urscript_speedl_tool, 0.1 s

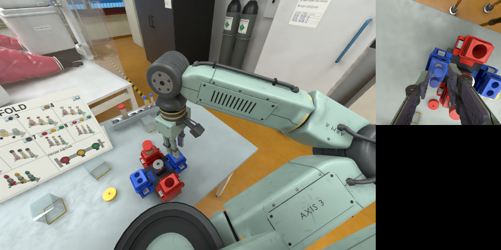R -36 363 254, 0 100 1, -57 1 -82, 30. Base. Head -17 46. Camera 549, 0 72 70, 100 0 0

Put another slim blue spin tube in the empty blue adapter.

speedl(in_tool([0.000, 0.000, 0.000, 0.00, 0.00, 0.00]), a=5)
rq_move(190)
set_base([0.000, 0.000, 0.00])
set_head([0.00, 0.00])
